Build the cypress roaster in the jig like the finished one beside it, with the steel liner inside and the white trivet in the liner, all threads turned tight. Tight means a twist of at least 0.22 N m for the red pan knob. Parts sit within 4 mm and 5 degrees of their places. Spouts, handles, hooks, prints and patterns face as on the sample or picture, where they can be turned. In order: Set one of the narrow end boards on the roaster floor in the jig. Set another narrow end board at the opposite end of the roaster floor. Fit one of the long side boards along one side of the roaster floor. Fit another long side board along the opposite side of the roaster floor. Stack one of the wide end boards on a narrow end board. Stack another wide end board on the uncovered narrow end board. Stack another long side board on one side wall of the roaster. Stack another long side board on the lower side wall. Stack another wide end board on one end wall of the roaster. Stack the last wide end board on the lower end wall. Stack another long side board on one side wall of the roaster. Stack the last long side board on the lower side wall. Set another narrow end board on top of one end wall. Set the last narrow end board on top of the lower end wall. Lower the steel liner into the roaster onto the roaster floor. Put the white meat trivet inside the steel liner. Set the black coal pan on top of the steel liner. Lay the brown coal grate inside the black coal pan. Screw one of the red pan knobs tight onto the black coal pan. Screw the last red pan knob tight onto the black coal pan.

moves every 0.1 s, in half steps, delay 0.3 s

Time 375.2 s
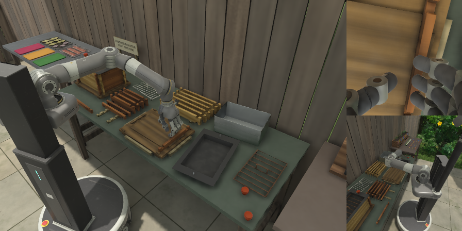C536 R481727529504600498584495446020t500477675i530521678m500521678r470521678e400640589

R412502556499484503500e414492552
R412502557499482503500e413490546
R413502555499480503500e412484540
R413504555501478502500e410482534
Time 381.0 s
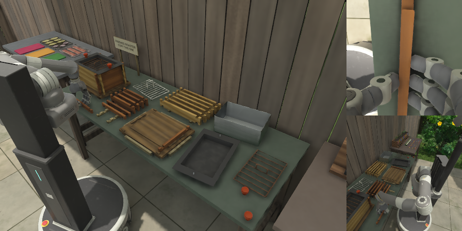C536 R324744629500600500569500572009t500483675i530515678m500515678r470515678e256635570

R500480500e497492495
R502458499e495478489
R511438495500508500500
R521430489500518500500
R539438480500526500500
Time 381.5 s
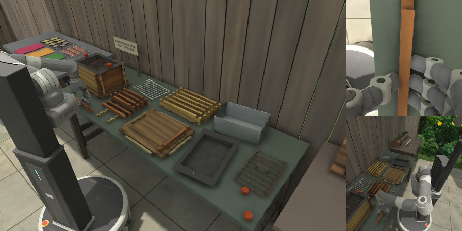C536 R324740629500600500569500572009t500483675i530515678m500515678r470515678e256632569

R555452472500532500500e509476509
R571466464499534498500e518488522
R584476458499536498500e526494534
R592486456500534500500e537496546
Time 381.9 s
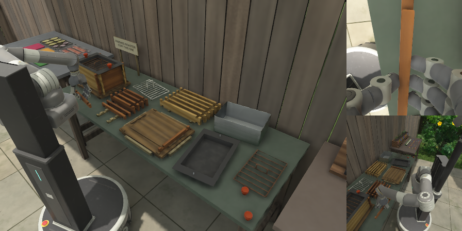C536 R332727625500600501581499558009t500483675i530515678m500515678r470515678e257624569

R596494454500532500500e545498554
R597498453499532498500e551504557
R595498452499534498500e553508556
R595500452499534498500e561512559
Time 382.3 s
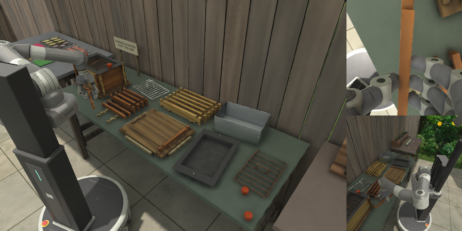C536 R355723614501600500595499532009t500483675i530515678m500515678r470515678e265623579

R595500452499534498500e567512558
R596500451501536497500e575510556
R596500451501536497500e582512555
R595500452499534498500e587514553
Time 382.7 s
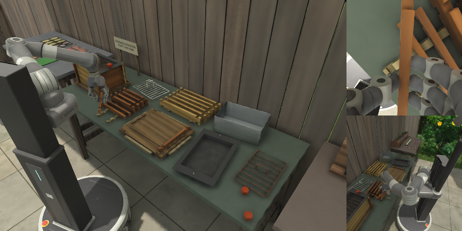C536 R373723604501600500600499510009t500483675i530515678m500515678r470515678e279624592

R594500455499534498500e593516547
R596500454499534498500e593516543
R595500452499532498500e601514536
R595500452499530498500e605516530
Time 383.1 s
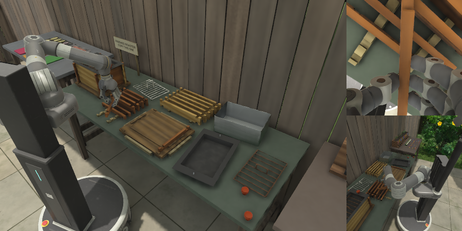C536 R397724593502600500598498479009t500483675i530515678m500515678r470515678e299627604

R595502452499528498500e604520524
R594508455501528497500e603524518
R591514454501532497500e602526511
R579522460499534498500e588534505
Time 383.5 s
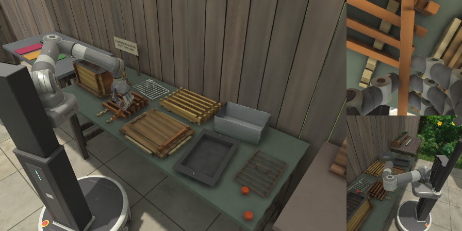C536 R415724584502600499592498460009t500483675i530515678m500515678r470515678e322630611

R561528469499532498500e564544502
R538534481499524498500e538542503
R521534489501514497500
R509524496501506497500
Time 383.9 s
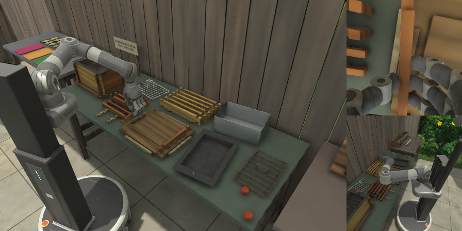C536 R432729575501600498579498439009t500483675i530515678m500515678r470515678e342637612

R502508499499502498500
hold
hold
hold
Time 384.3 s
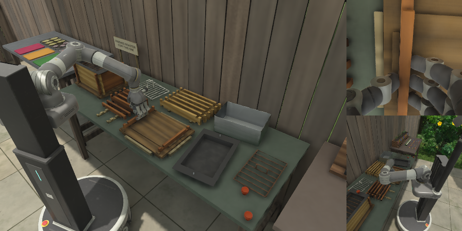C536 R435734573502600498574497433009t500483675i530515678m500515678r470515678e345642612

R500504500499500498500
R500508500
R500510500497500499500
R500510500
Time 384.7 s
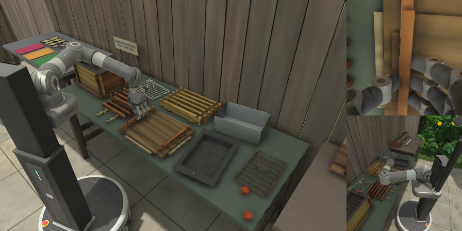C536 R436734573503600497574496433009t500483675i530515678m500515678r470515678e345642612

R498510501
R498510501
R500508500
hold
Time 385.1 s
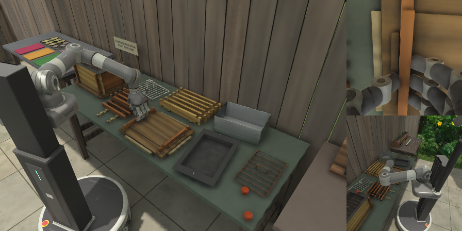C536 R435737573503600496574495433009t500483675i530515678m500515678r470515678e344645612

hold
R500502500t500522490i500487495m500487495r500487495
Rt500509496i500494498m500494498r500494498
Rt500499500i500501500m500501500r500501500
Rt500498500i500502500m500502500r500502500
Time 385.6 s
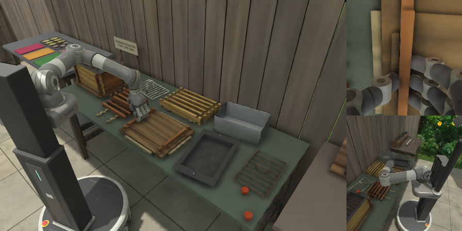C536 R435737573503600496574495433009t500483675i530515678m500515678r470515678e344645612

Rt500498500i500503500m500503500r500503500
Rt500497500i500503500m500503500r500503500
Ri500503500m500503500r500503500
Ri500503500m500503500
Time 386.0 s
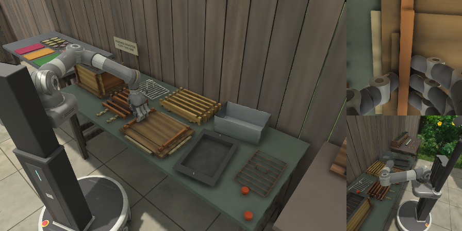C536 R435738574503600496574495433014t500480675i530517678m500517678r470517678e344645612

Rr500502500
Rt500499500
hold
hold
R499480498
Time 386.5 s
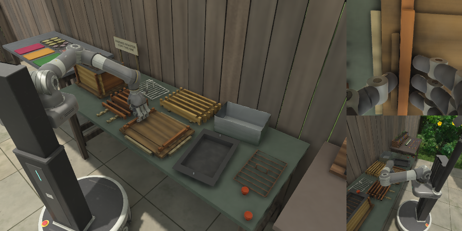C536 R435738574503600496574495433021t500477675i530521678m500521678r470521678e344645612

R503460501
R512448510e503470501
R523448520500498500500
R547454539
R566462556500498500500
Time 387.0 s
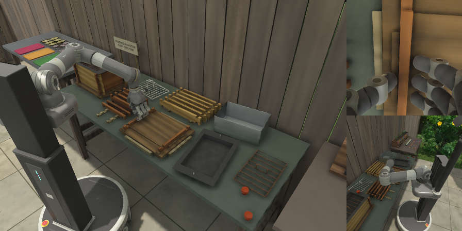C536 R436732574504600496574495433021t500477675i530521678m500521678r470521678e344641612

R577468564500498500500e550494493
R578472566500496500500e555498490
R575472565e555498488
R577472564502498499500e560500486
